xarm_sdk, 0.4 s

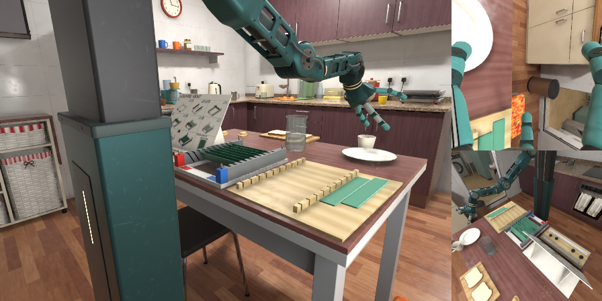R 764 -147 192, 47 -60 -65, -39 -80 45, 148, tips 0 -85 153, 73 42 152, -73 42 153. Base. Camera -252 -448 322, 64 73 -26, 75 -66 -2
arm.set_servo_cartesian([763.5, -146.6, 192.5, 145.0, -37.9, -3.0])
arm.set_gripper_position(850)
arm.move_thumb(0.0, -84.7, 152.7)
arm.move_index(73.1, 42.2, 152.2)
arm.move_middle(-73.0, 42.1, 152.6)
base.move(0.0, 0.0, 0.0)

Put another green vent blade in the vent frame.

arm.set_servo_cartesian([763.6, -146.6, 150.6, 145.0, -37.9, -3.0])
arm.move_thumb(0.0, -85.0, 152.2)
arm.move_index(73.0, 42.1, 152.3)
arm.move_middle(-73.0, 42.0, 152.4)
